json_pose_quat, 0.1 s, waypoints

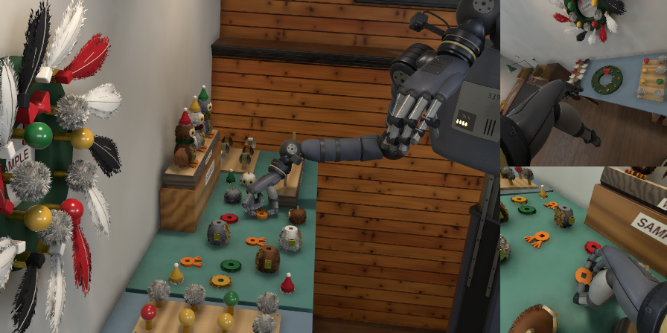R 309 -515 -6, 17 33 -93, 92 -40 2, 19, tips 17 23 107, 17 69 108, 6 45 63, -10 41 57, -22 41 51. L 554 134 482, 0 0 -100, -100 0 0, 96, tips 15 12 123, 21 -106 124, 4 -106 125, -13 -107 122, -28 -104 102. Base. Camera 1332 672 775, -59 -72 -37, -79 62 5
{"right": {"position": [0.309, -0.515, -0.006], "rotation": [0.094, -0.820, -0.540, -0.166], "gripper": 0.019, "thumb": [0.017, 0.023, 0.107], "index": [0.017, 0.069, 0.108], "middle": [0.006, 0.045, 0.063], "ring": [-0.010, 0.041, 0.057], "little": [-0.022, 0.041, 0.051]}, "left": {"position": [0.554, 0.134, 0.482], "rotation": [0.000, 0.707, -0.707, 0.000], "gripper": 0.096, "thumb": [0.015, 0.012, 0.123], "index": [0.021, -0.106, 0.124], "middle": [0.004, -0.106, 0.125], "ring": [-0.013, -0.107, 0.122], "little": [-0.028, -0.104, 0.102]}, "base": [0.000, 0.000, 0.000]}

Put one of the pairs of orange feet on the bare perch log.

{"right": {"position": [0.307, -0.522, 0.029], "rotation": [0.092, -0.824, -0.534, -0.167], "gripper": 0.016, "thumb": [0.016, 0.024, 0.106], "index": [0.017, 0.066, 0.107], "middle": [0.006, 0.044, 0.067], "ring": [-0.010, 0.042, 0.058], "little": [-0.022, 0.041, 0.052]}}
